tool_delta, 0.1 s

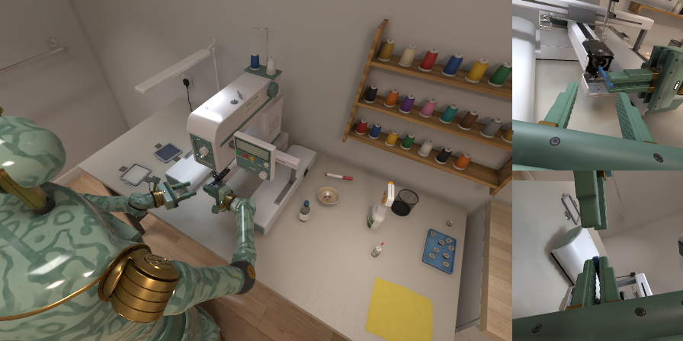R -218 866 687, -80 11 59, 2 -98 20, 7. L -283 853 677, 80 25 55, 57 -2 -82, 50. Base. Camera 1014, -1 74 67, 100 1 0

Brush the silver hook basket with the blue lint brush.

R499501501500501500494 L500500499 B500500500
